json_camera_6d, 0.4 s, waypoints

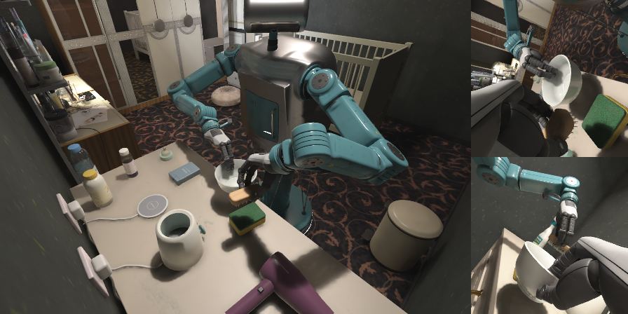R -19 31 793, 28 95 10, 24 3 -97, 0, tips 15 39 124, 20 52 125, 5 53 125. L 37 87 612, -35 84 41, 46 54 -71, 28, tips 15 -24 124, 21 -67 125, 5 -68 125. Camera 1417, -3 -79 -61
{"right": {"position": [-0.019, 0.031, 0.793], "rotation": [0.929, -0.298, 0.219, 0.240, 0.035, -0.970], "gripper": 0.000, "thumb": [0.015, 0.039, 0.124], "index": [0.020, 0.052, 0.125], "middle": [0.005, 0.053, 0.125]}, "left": {"position": [0.037, 0.087, 0.612], "rotation": [0.816, 0.065, 0.574, 0.456, 0.538, -0.709], "gripper": 0.028, "thumb": [0.015, -0.024, 0.124], "index": [0.021, -0.067, 0.125], "middle": [0.005, -0.068, 0.125]}}

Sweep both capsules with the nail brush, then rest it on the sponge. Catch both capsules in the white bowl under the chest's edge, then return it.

{"right": {"position": [-0.087, 0.055, 0.813], "rotation": [0.958, -0.245, 0.149, 0.166, 0.050, -0.985], "gripper": 0.000, "thumb": [0.019, 0.065, 0.113], "index": [0.020, 0.033, 0.116], "middle": [0.005, 0.045, 0.121]}, "left": {"position": [0.037, 0.087, 0.612], "rotation": [0.816, 0.065, 0.574, 0.456, 0.537, -0.709], "gripper": 0.013, "thumb": [0.018, -0.052, 0.115], "index": [0.020, -0.048, 0.119], "middle": [0.004, -0.059, 0.122]}}
